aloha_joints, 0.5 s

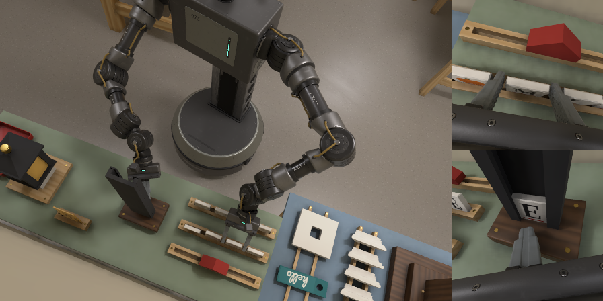R joints 58 6 -66 77 -31 -40 -109, 679 98 49, 63 53 -57, 64 -77 0, 0. L joints 97 57 -122 100 -34 -34 -46, 643 450 46, 68 14 -72, 21 -98 0, 67. Torso joints 592. Base. Camera 857 448 1227, -38 -16 -91, -54 84 7
[1.688, 0.991, -2.130, 1.738, -0.587, -0.597, -0.803, 0.61, 1.015, 0.112, -1.149, 1.346, -0.542, -0.697, -1.903, 0.00, 0.592, 0.000, 0.000, 0.000]

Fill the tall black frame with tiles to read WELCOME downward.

[1.713, 0.998, -2.121, 1.752, -0.622, -0.591, -0.790, 0.43, 1.015, 0.123, -1.137, 1.372, -0.535, -0.688, -1.897, 0.00, 0.593, 0.000, 0.000, 0.000]
